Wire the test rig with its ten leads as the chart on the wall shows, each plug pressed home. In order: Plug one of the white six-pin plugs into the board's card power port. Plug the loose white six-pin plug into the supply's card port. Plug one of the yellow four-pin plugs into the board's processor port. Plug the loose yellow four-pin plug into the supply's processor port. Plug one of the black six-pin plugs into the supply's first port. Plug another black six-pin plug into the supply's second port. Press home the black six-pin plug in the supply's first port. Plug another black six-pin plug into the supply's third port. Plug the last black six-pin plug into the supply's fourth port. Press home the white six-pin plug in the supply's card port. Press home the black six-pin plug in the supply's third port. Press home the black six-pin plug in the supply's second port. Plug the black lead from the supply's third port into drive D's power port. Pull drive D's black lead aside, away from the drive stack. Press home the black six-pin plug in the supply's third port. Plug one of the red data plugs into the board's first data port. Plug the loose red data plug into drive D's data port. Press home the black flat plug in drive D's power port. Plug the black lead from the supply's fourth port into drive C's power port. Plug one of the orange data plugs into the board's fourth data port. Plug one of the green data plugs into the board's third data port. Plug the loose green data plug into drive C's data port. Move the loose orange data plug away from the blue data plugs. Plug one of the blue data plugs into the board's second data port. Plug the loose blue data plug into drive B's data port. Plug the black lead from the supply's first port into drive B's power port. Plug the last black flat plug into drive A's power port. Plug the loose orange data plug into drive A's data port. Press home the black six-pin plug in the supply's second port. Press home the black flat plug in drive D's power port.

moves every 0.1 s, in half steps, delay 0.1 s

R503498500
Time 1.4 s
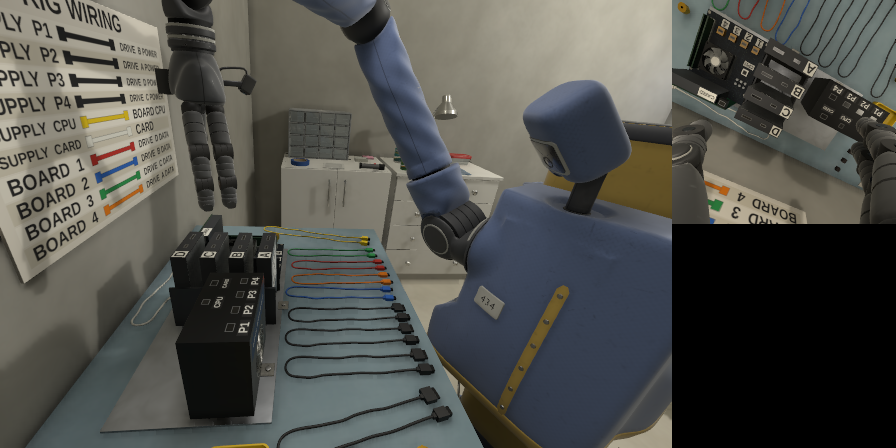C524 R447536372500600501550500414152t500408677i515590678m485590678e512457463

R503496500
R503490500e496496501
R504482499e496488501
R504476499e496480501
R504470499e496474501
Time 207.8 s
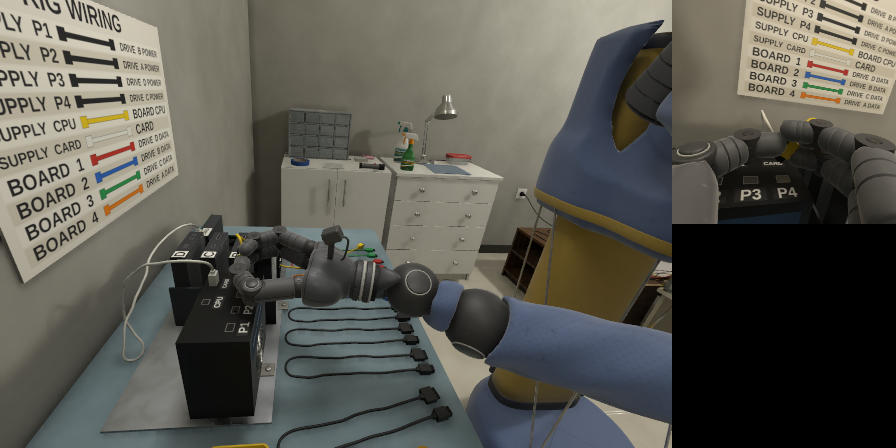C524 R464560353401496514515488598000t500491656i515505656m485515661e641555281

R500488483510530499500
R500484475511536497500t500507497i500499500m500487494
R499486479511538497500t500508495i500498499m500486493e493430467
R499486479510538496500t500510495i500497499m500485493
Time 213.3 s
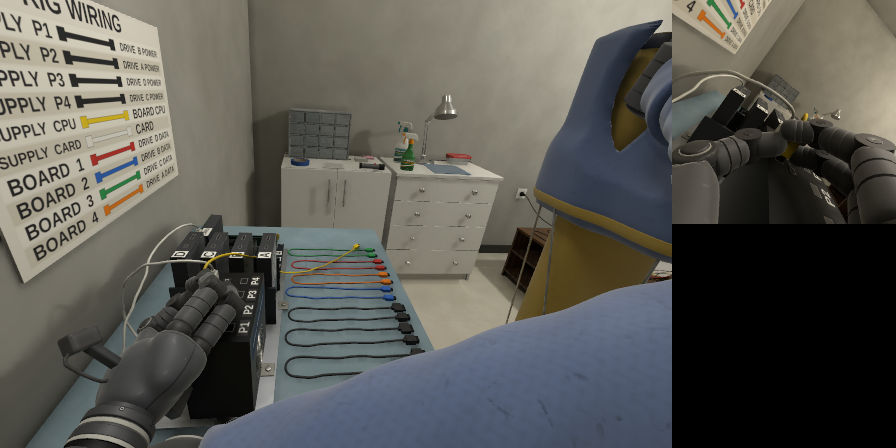C524 R454567342500491600582444495000t500491657i515506657m485515662e575522292

Ri500496498m500483491
hold
hold
R503498503490500498500
R503494506480504497500
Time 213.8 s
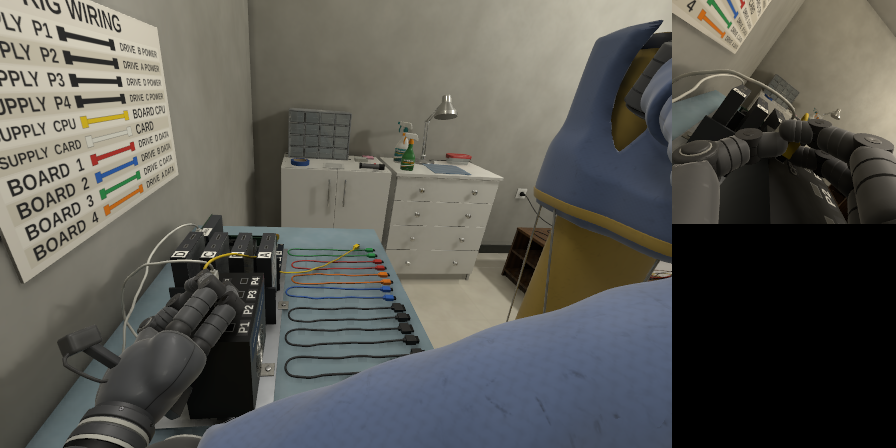C524 R454567342500491600582444495000t500492657i515504656m485515662e574522292

R503492506480510497500
R501494507484516496500t500508495i500499499m500484492
R501494507492512497500t500506496i500501500m500486493
Rt500507496i500499500m500485493
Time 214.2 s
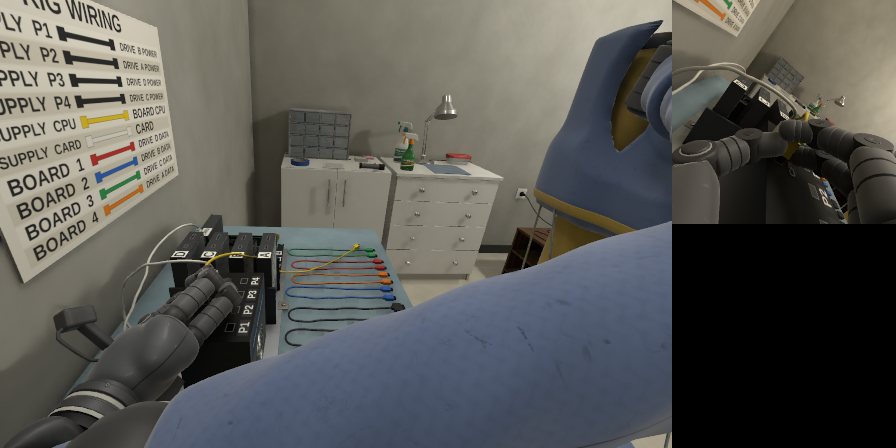C524 R454567343507504600581441497000t500492657i515504656m485515662e569511293

Rt500509495i500498499m500484492
Rt500506496i500499500m500486493
hold
hold
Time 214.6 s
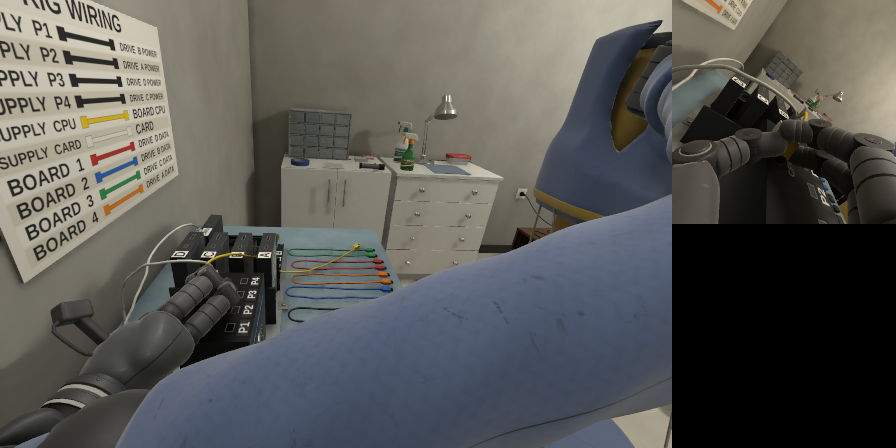C524 R454566343509505599580441496000t500492657i515505657m485515662e568510294

R503496503499502501500
hold
R503498503
R504500501
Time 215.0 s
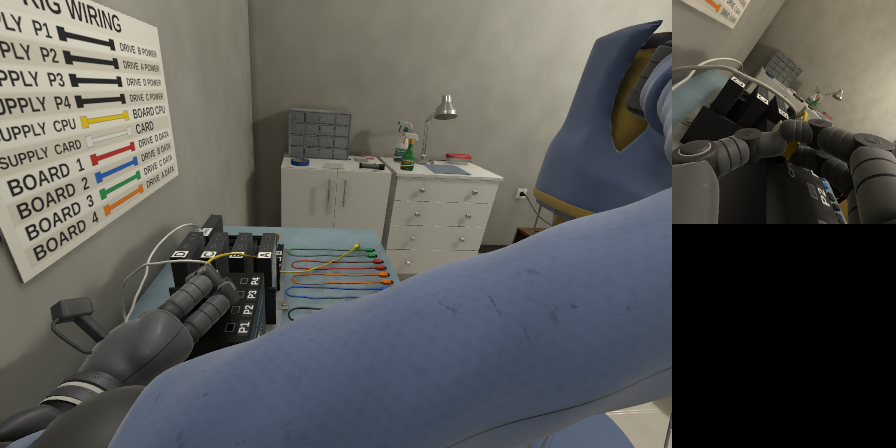C524 R454566343510505599581441495000t500491657i515505657m485515662e567509294

R503502503
R501502504
R503502503t500508495i500499499
R503504503t500509495i500498499m500484492
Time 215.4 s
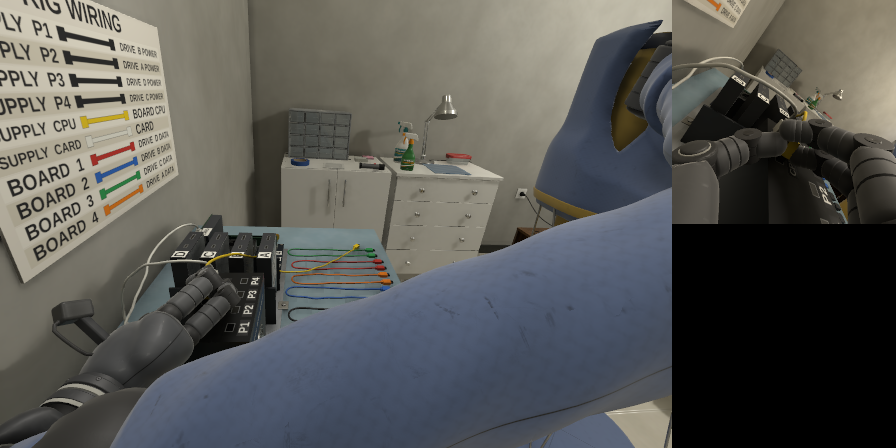C524 R454567343510505599581441495000t500491657i515505657m485515662e567510295

Rt500510494i500497498m500483491
hold
Rt500510494
hold
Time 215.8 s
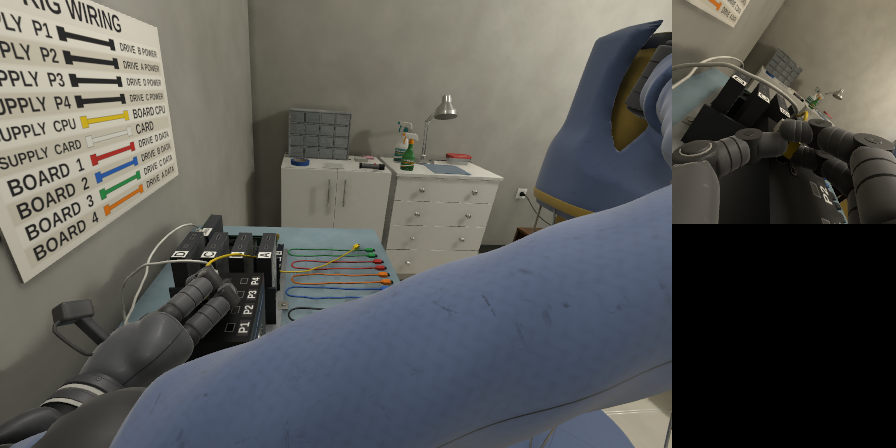C524 R454567343510506599581441495000t500492657i515505656m485516662e567510295

R504500501499500501500
R507490502490496501500
R511480500483490503500
R514474495474490508500
R516476490466492511500
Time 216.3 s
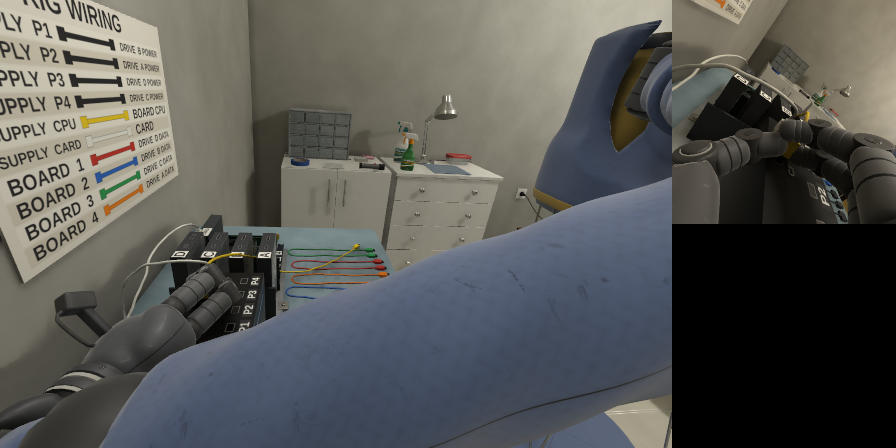C524 R454566343507513599581442502000t500492657i515504656m485515662e570503291

R513480490463494511500
R510484490464496512500
R509486492465496509500
R510488490463496508500t500509495i500498499
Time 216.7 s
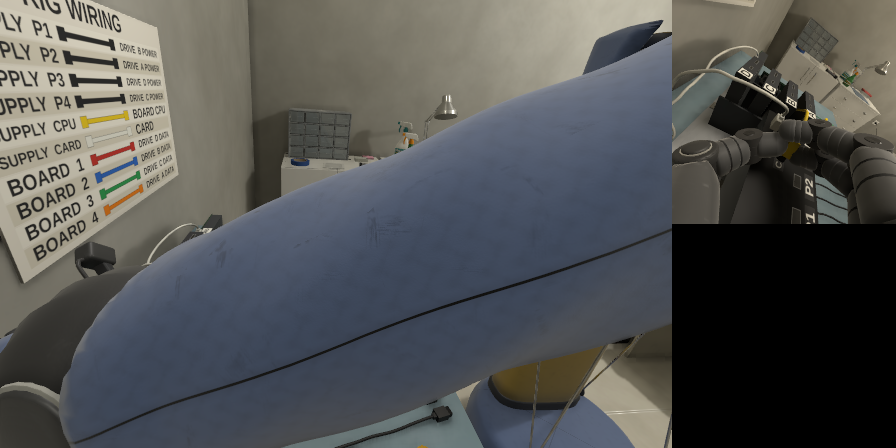C524 R457563340500537593585452519000t500492657i515504656m485515662e574479287

R510488493463498508500t500510494i500497499
R510488496463498505500
R507492499462498504500
R507496499462498504500e467400560
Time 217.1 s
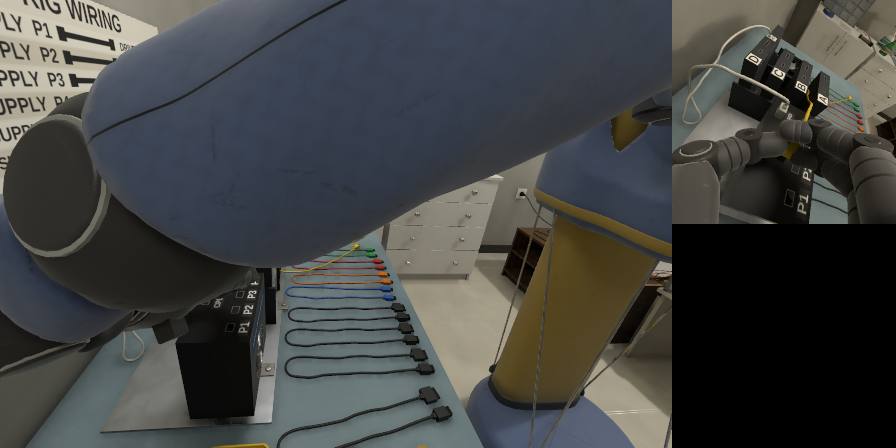C524 R458562338496561579587463533000t500492657i515504656m485515662e574453291

R506498503462500501500
R507500504462500501500t500508495i500498499
R506504506462500501500t500507496i500500499m500485492
R504504507462498498500
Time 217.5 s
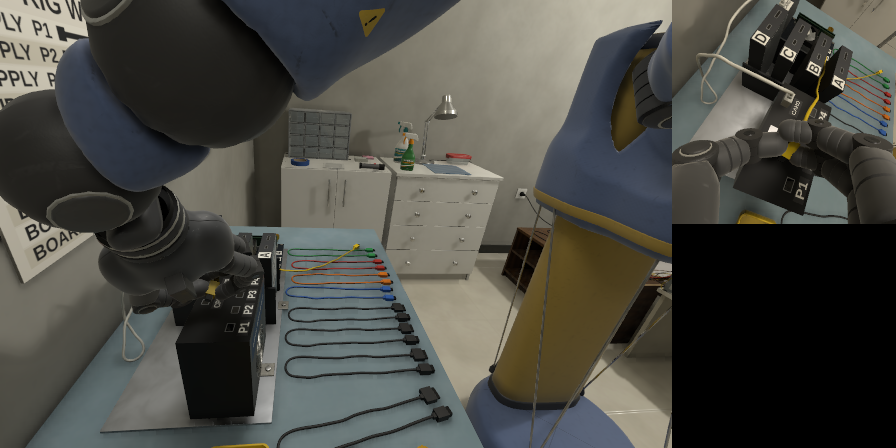C524 R459563338494580559587475542000t500492657i515504657m485515662e568430305

R503506511462500498500t500508495i500499499m500484492
R503510511462500498500t500509494i500497499m500483491
R503510511462500498500t500510494
R504510513462500498500
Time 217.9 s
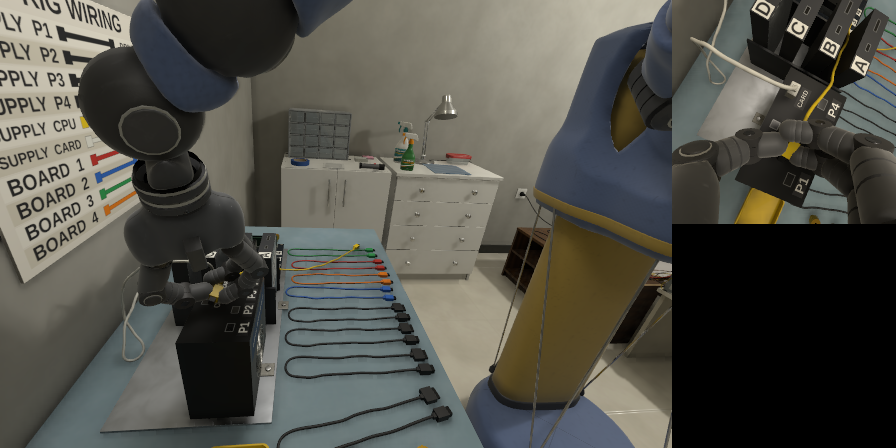C524 R459566338495594535587487547000t500492657i515504656m485515662e560415324

R504510513462500498500
R503510511463500497500
R501504507477500497500
R501500504
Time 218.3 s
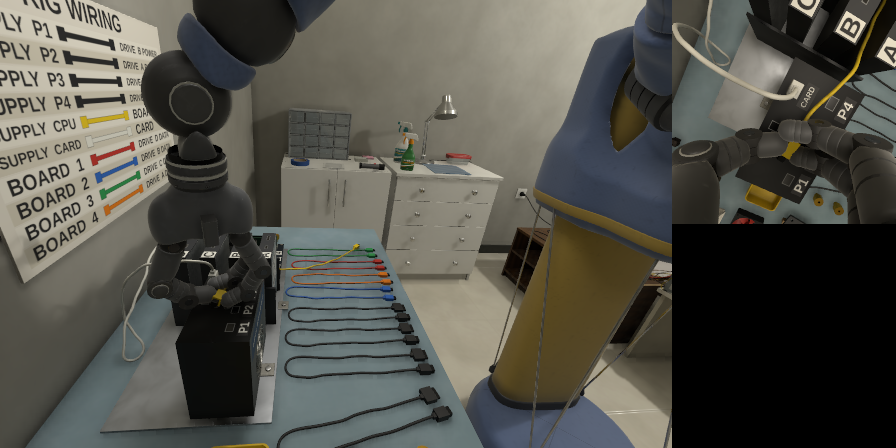C524 R459569340496600508587499549000t500492657i515504656m485515662e552407345

Rt500507496i500499500m500485493
Ri500501500m500486493
Ri500500499
hold
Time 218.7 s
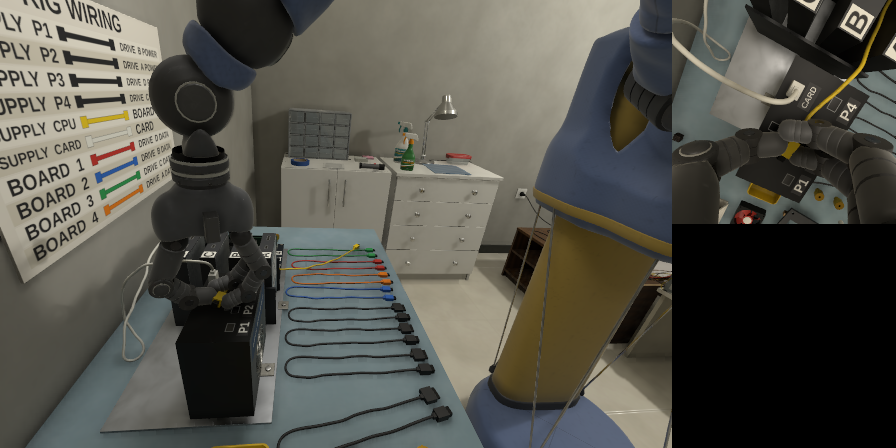C524 R459569340497600505587500549000t500492657i515504657m485515663e550407348

R501496504
R501496504
hold
hold
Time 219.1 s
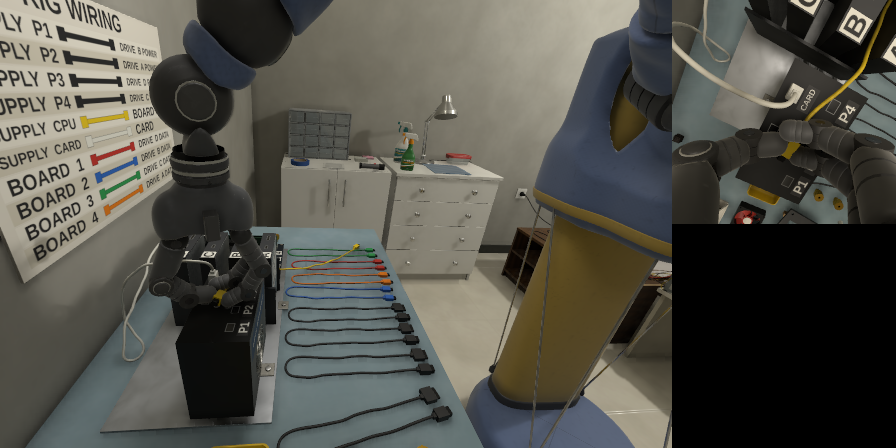C524 R459569340497600505587500549000t500492657i515505656m485515663e550407348

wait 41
R503498503
R503502503
hold
Ri500499500m500485493
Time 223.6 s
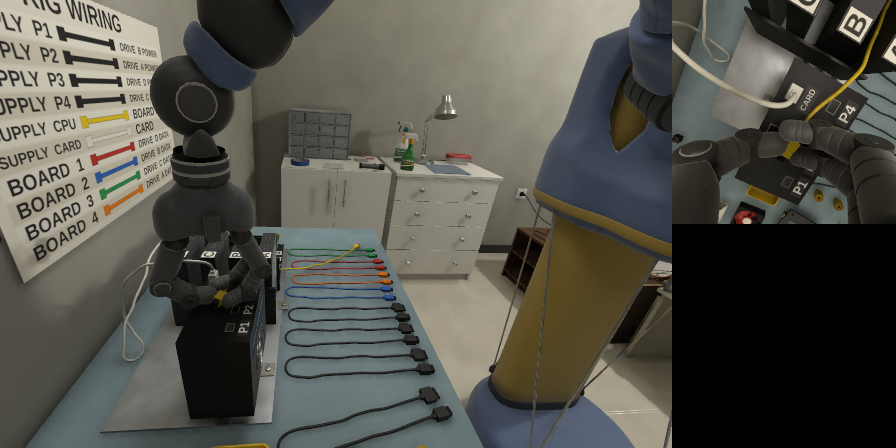C524 R459569340497600505587500549000t500492657i515505656m485515662e550407348

Rt500509495i500498500m500484493
Rt500510494i500497499m500483492
Rm500483491
Rt500505496i500501500m500488493
Rt500494500i500510502m500498496
Rt500487502i500516504m500504498
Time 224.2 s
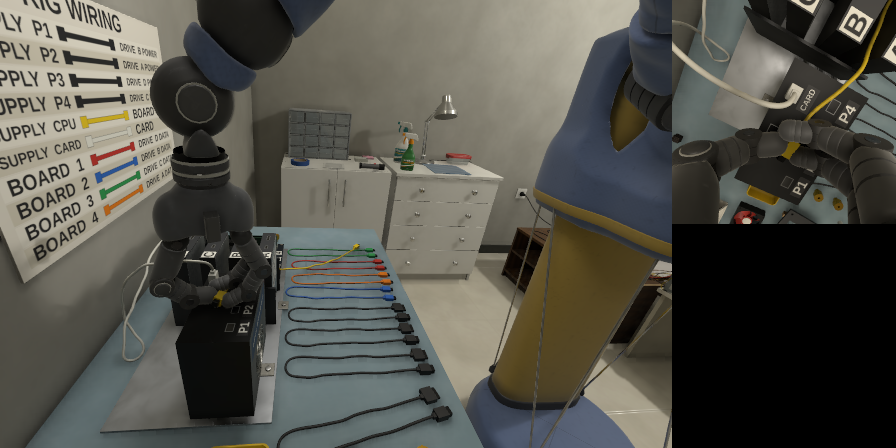C524 R459570340497600505587500549000t500491657i515505656m485515662e550407348

Rt500487502i500516504m500506498
Rt500489501i500513503m500506499
Rt500496500i500510502
Rt500500499m500502500
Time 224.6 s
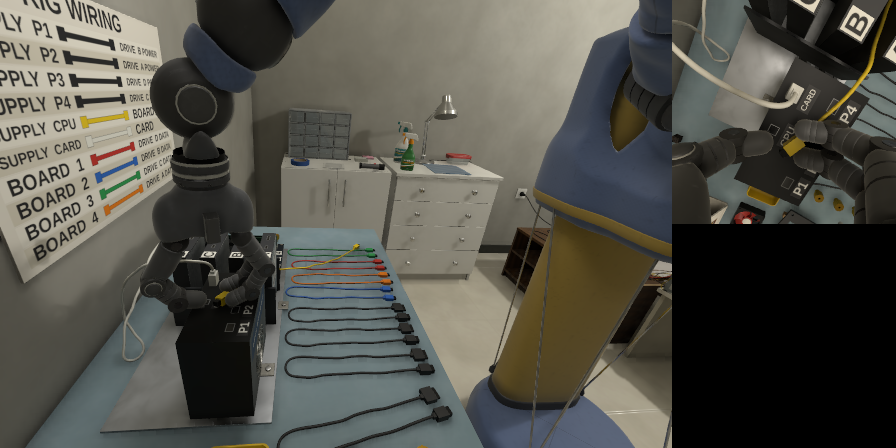C524 R459570340497600505587500549022t500477659i515520660m485522660e550407348

Rt500502500
Rm500499500
Ri500501502
Ri500500501
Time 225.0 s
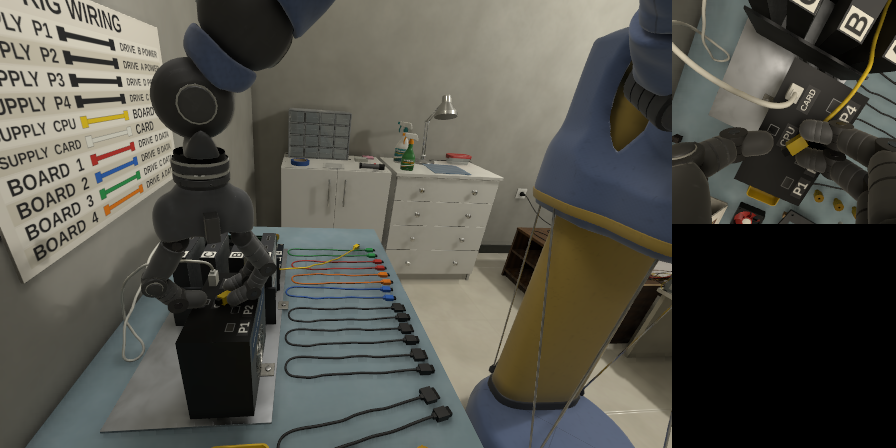C524 R459570340497600505587500549023t500478658i515524660m485523660e550407348

Rm500498500
Ri500499501m500497500
hold
Ri500499500
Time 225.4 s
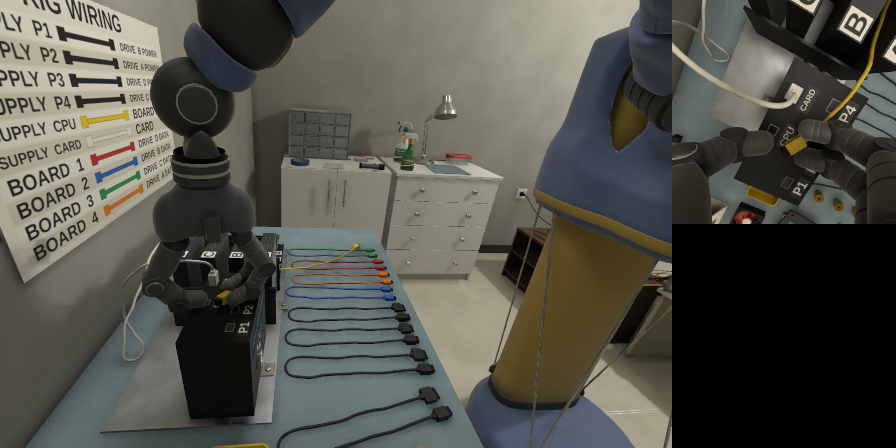C524 R459570340497600505587500549021t500478658i515523661m485522660e550407348

Ri500499500m500498499
Ri500499500
hold
Ri500499500
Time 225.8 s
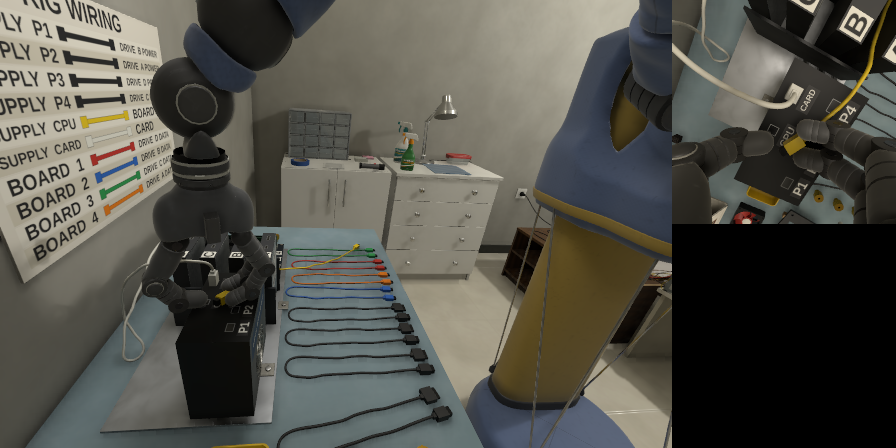C524 R459570340497600505587500549020t500478659i515521660m485520660e550407348

Rt500499500i500501500m500500499
R501492501499502501500t500497500i500503500m500503500
R501486504499504501500t500497500
R504484507500514500500i500503500m500503500
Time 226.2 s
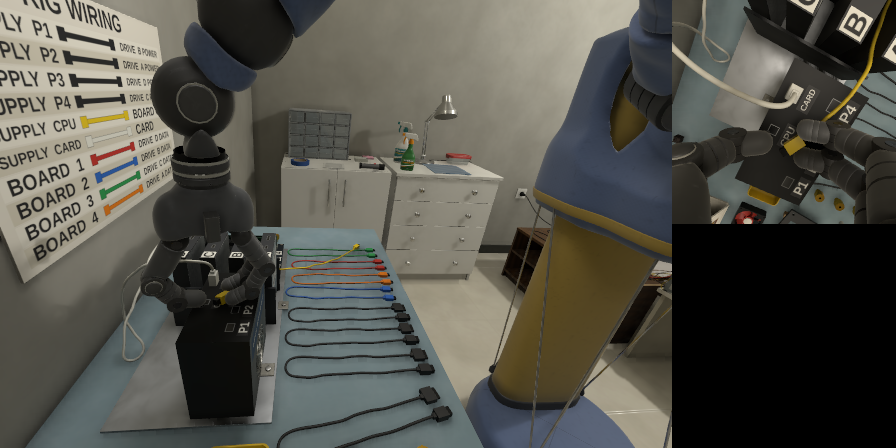C524 R459569340497600505587500549023t500477659i515522660m485522660e550407348

R510490507499528499500i500502500m500502500e484504527
R514496509499536499500i500502500e481504529
R513500510500538500500e483506525
R514498509500536500500e489510508
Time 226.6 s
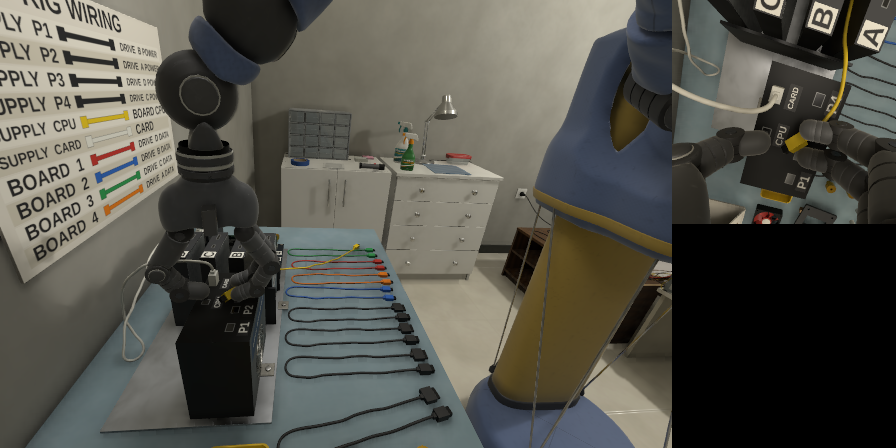C524 R461568342499600505596500529027t500475658i515524660m485524660e550405352

R514498509500536500500e494512494
R514498509500536500500e493510498
R514498509500536500500i500500501m500499500e492512494
R511498509500528500500e494514489
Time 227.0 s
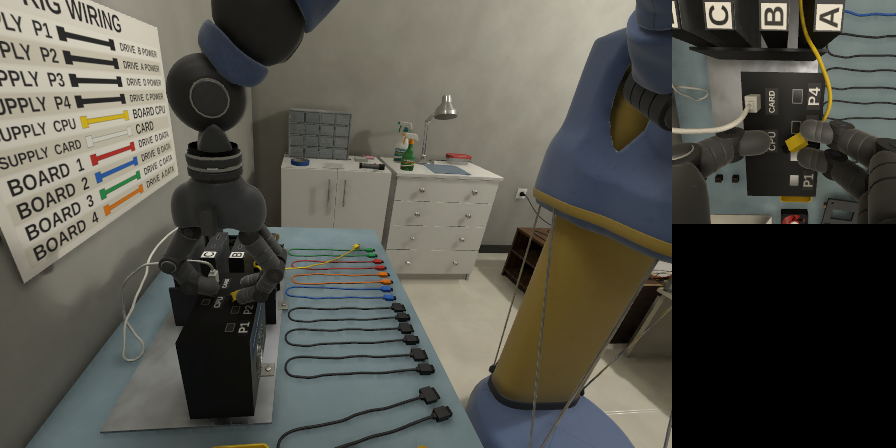C524 R463568343500600505600500502027t500475659i515525660m485525660e550404353

Ri500499500e492516491
Rm500499500
Rm500499500
hold
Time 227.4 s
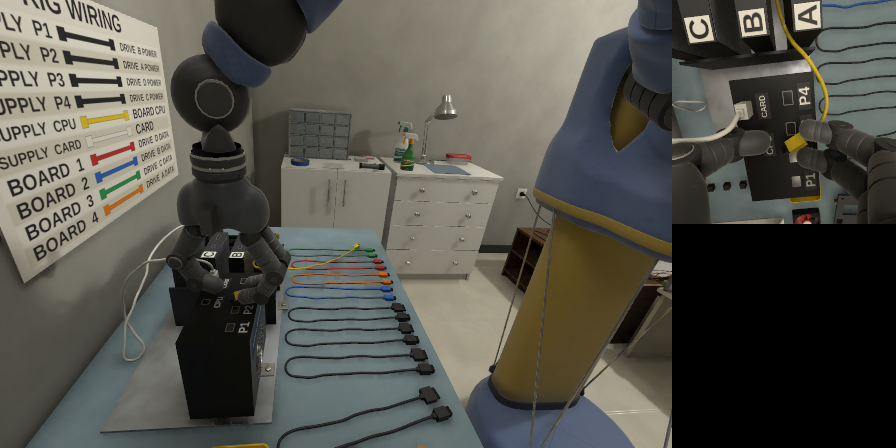C524 R464569344500600505600500493026t500475659i515524660m485524660e551404352

Rm500499500
hold
R503496500
hold
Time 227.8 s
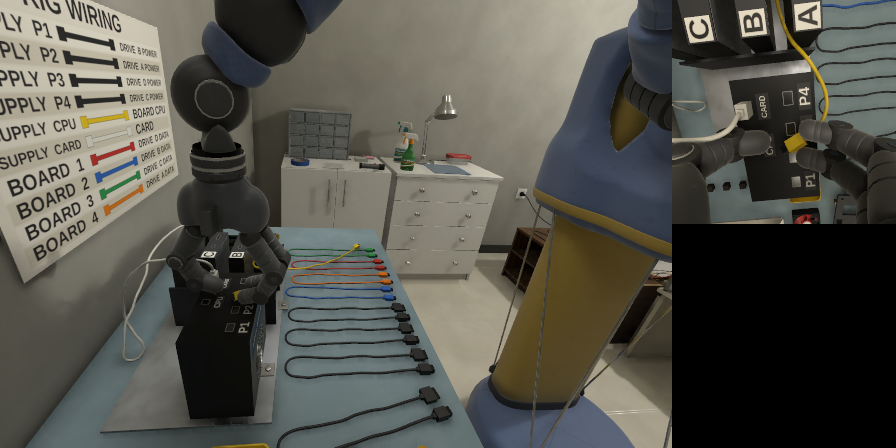C524 R464569344500600505600500493026t500475659i515524660m485523660e551404352

hold
hold
R504498504
R506500506
R507506507
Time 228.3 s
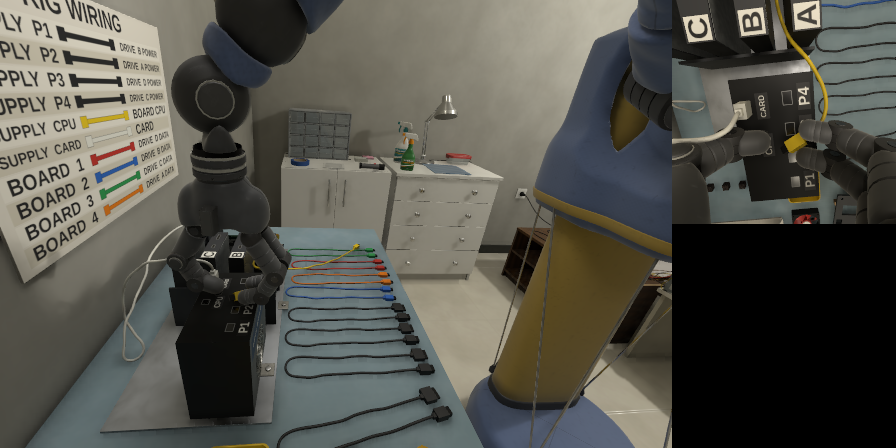C524 R465569344500600505600500493026t500475659i515523660m485523660e551404352

R507508507
R504506504
hold
hold
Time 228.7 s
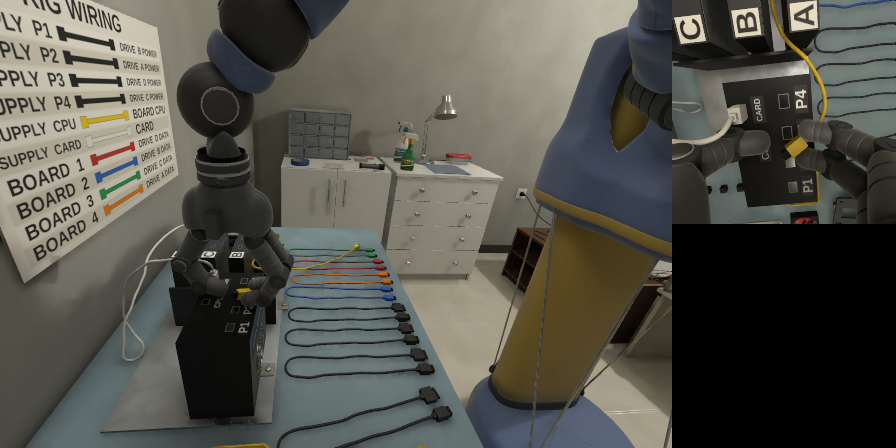C524 R465570345500600505600500493025t500475659i515523659m485523660e550404352

hold
Rt500505500
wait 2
Rt500503500
Rt500503500
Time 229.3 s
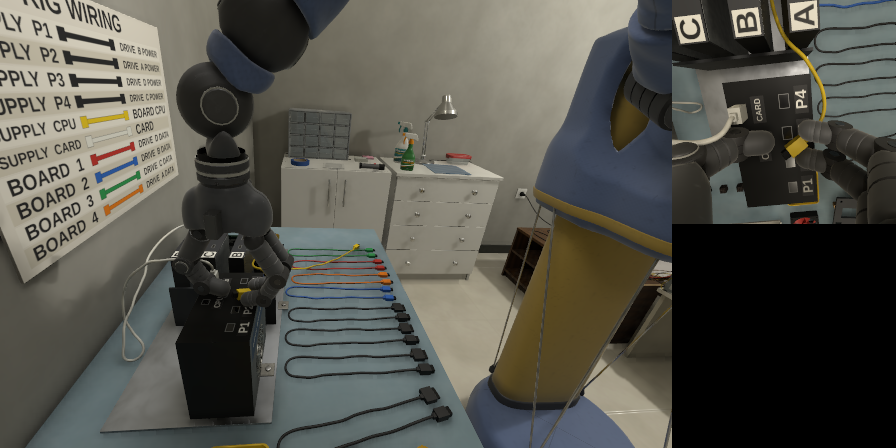C524 R465570345500600505600500493021t500480659i515523659m485523660e550404352

Rt500503500
Rt500503500
R501500504
Rt500503500
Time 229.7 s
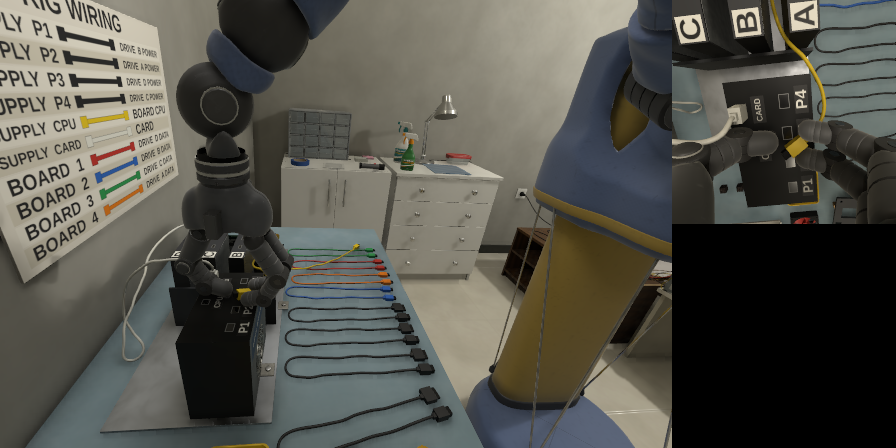C524 R465570345500600505600500493017t500483659i515523659m485523660e550404352

hold
Rt500502500
Rt500502500
Rt500502500
Rt500502500
Rt500502500
Rt500502500
Rt500502500
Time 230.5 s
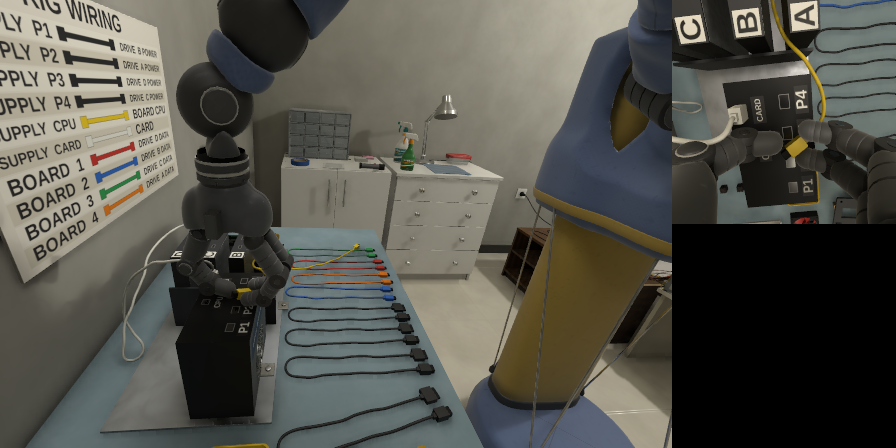C524 R465570345500600505600500493013t500488659i515523659m485523660e550404352

Rt500502500
Rt500502500
Rt500502500
Rt500502500
Rt500502500
Rt500502500
Rt500502500
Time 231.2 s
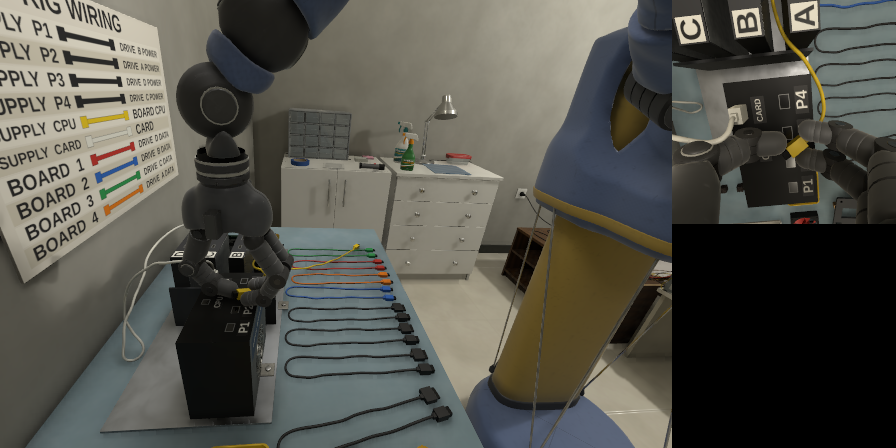C524 R465570345500600505600500493009t500491659i515523659m485523660e550404352

Rt500500498i500498499m500498499
Rt500505495i500494498m500493498
Rt500509492i500490496m500490496
Rt500510493m500490496
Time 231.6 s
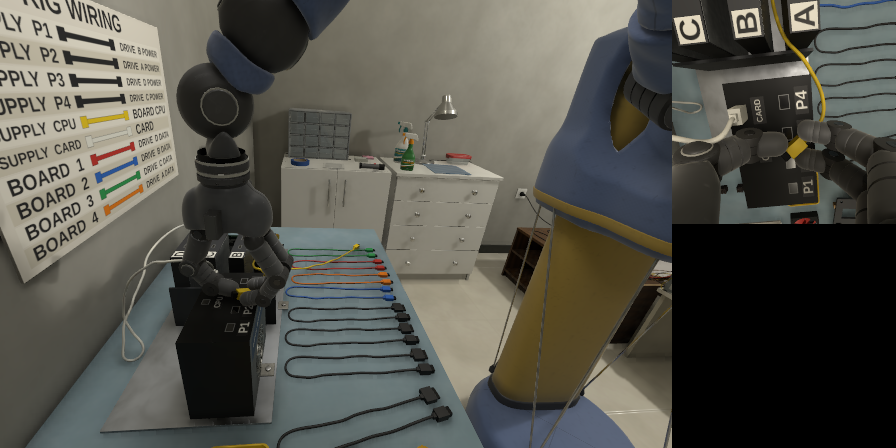C524 R465570345500600505600500493005t500493656i515520658m485521659e550404352

Rt500507496i500494498
Rt500507497
Ri500496499
Rt500507496i500496499m500490496
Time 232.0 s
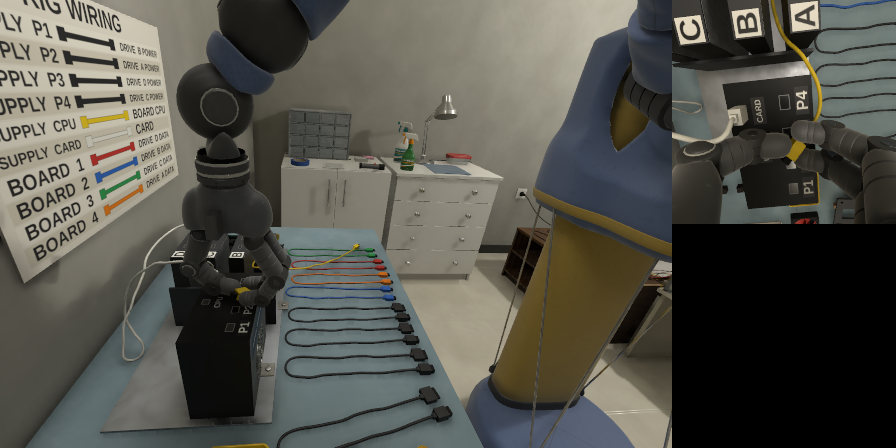C524 R465570345500600505600500493000t500496655i515516657m485520659e550404352

Rt500507496i500495499
R503496503t500508496
R504488501
R507478499m500489496
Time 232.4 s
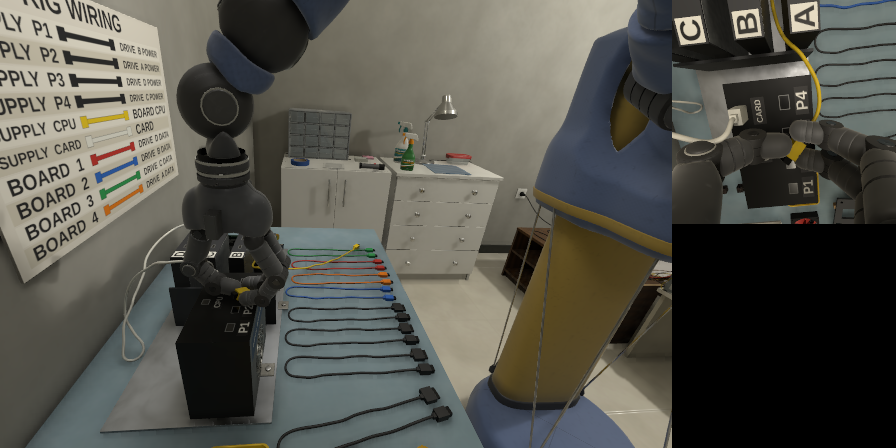C524 R465570345500600505600500493000t500496655i515514657m485521659e550404352

R513462493t500504498i500499500m500491497
R514456492t500505498
R511470494
R504488499
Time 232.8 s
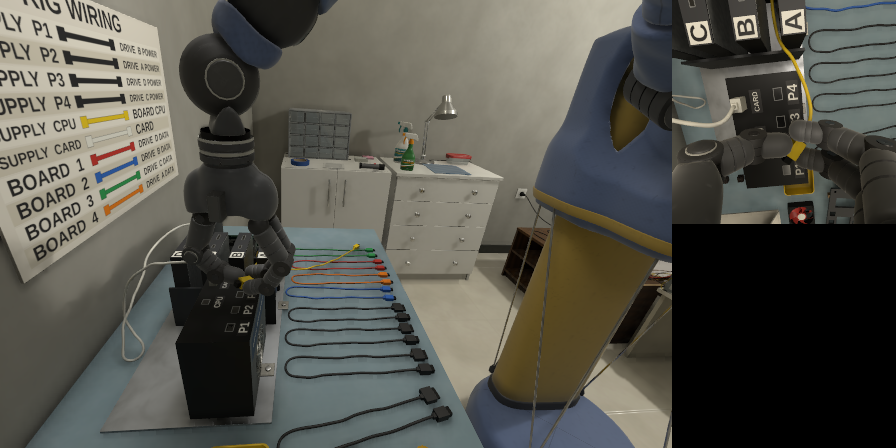C524 R467563343500600505600501493000t500496656i515514658m485521660e554400351

hold
hold
hold
hold
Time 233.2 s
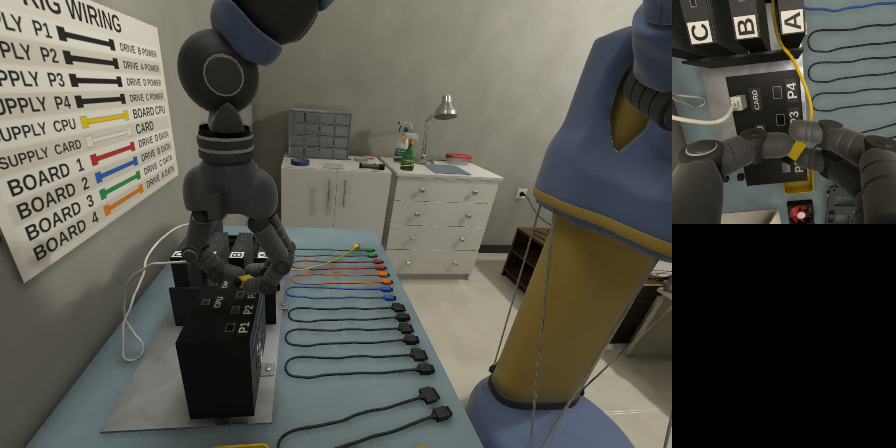C524 R467563343500600505600500493000t500496656i515514658m485521660e555399351

hold
hold
hold
hold
R508472520500484500500
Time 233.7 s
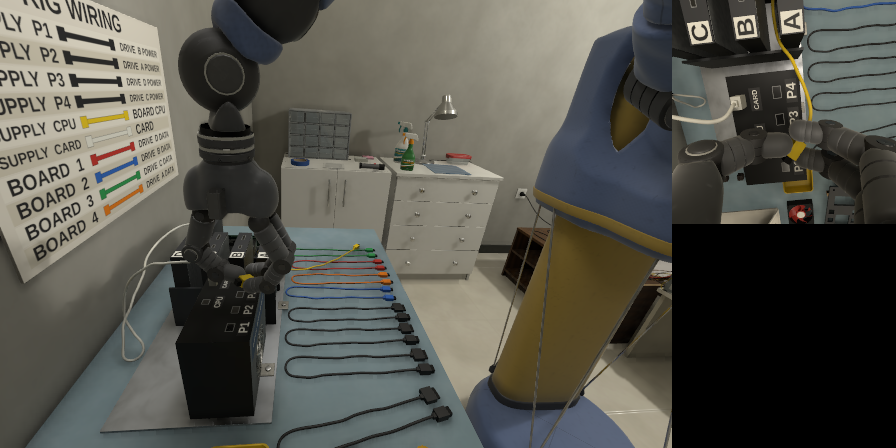C524 R467563343500600505600500493000t500496656i515514658m485521660e555399351

R512444538500468500500
R516430543499462501500t500506497i500498499m500490496
R516432543500462500500t500507496i500497499m500488496
R514436543501462499500t500508495i500496498m500487495e521480502
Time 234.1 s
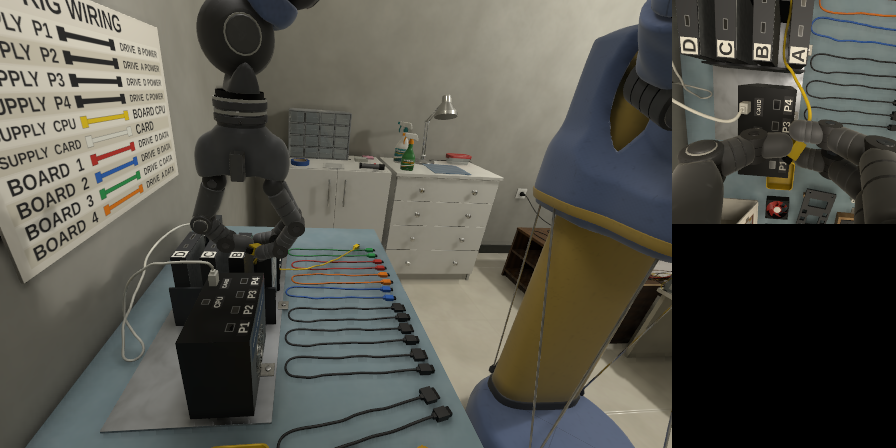C524 R470552350498600505599501516000t500497656i515514658m485521660e561393350

R512440544500462497500t500509494i500495497e518480504
R512444547499462499500m500487494e518484502
R512446550500462500500i500496498e517486497
R512452552500462500500e510492499
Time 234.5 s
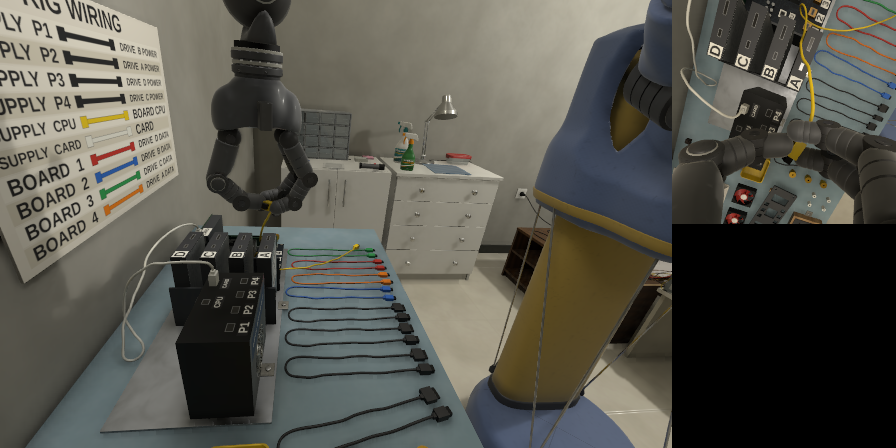C524 R472540359497600504590501543000t500497656i515512656m485521661e568386350

R511458554501462499500e506496500
R511466557501464499500
R508472559500464500500
R506476561500462500500
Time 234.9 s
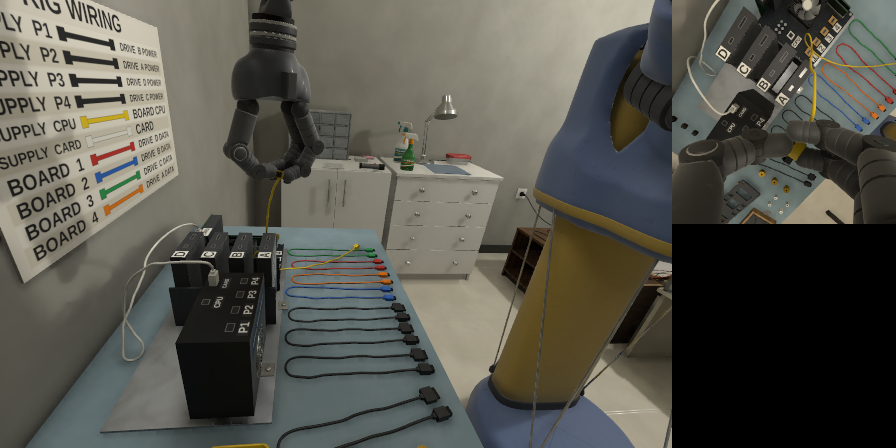C524 R474532371496600503574500567000t500497656i515511656m485521661e573383349

R506480564500462500500
R508484565500462500500
R508486565500462500500e479510510
R506486567500462500500e477510514
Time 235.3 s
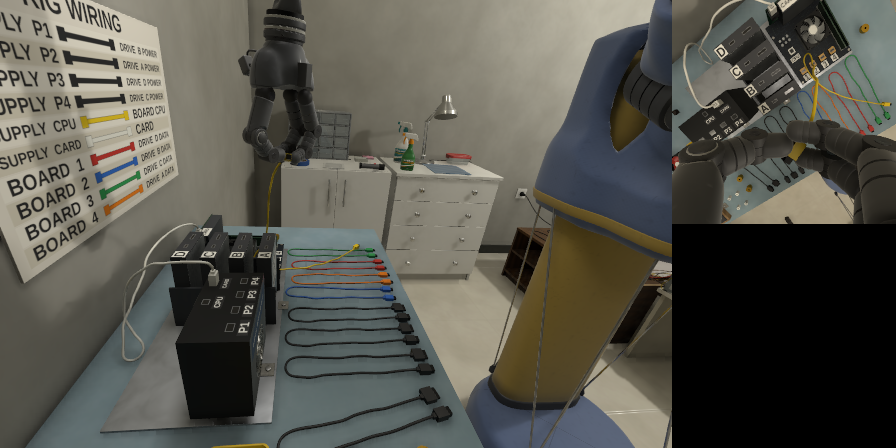C524 R475528384495600502552501585000t500497656i515511656m485521661e573383349

R506486567500462500500e476512512
R506488564501464499500e474516511
R508488562501464499500e474516511
R508494562500462500500e472518514
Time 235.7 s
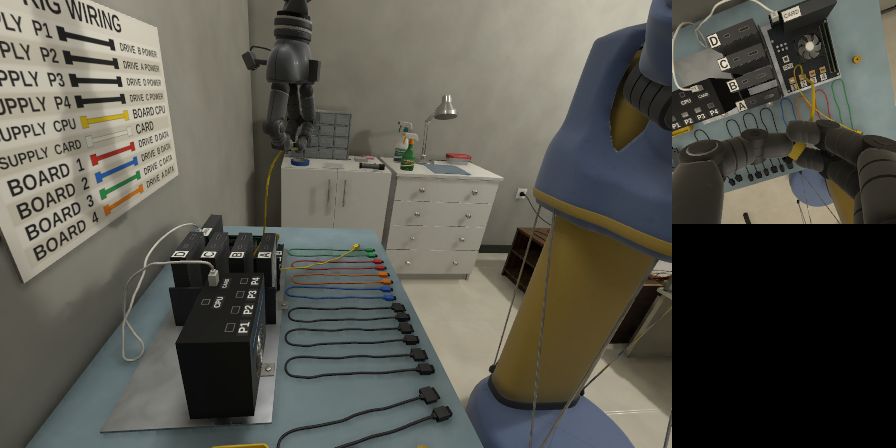C524 R476526397495600501526500597000t500497656i515511656m485521661e570384351

R509498561500462500500e469520514
R511506560500462500500
R512512558500462500500
R512518555500462500500
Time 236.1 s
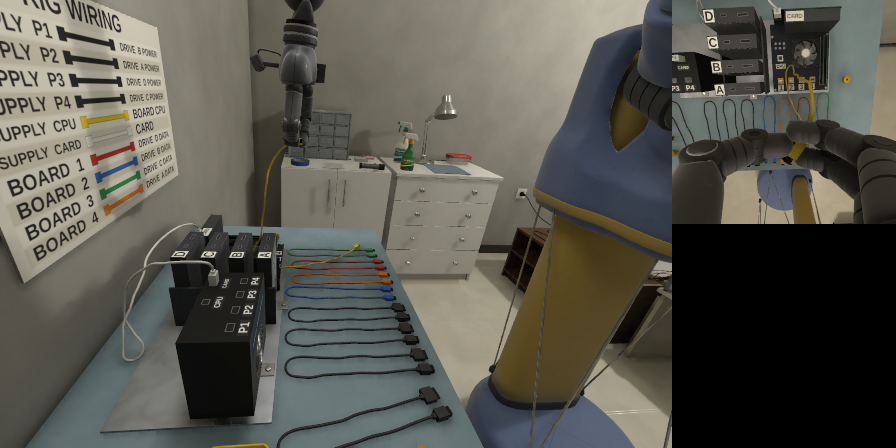C524 R478527410495600500497500600000t500497656i515511656m485521661e566386354

R513524554500462500500
R515532553500462500500
R516538551500464500500e455538519
R516546548499464501500e453540521
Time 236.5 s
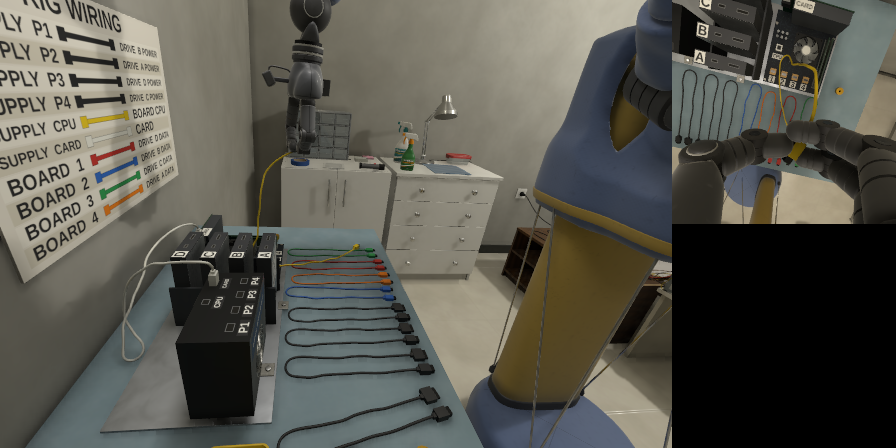C524 R480533421496600498468500595000t500497656i515511656m485521661e558393355

R518552544499462501500e452546519
R519556545501462501500e449552516
R521556544501462501500e450552518
R519554543500462500500
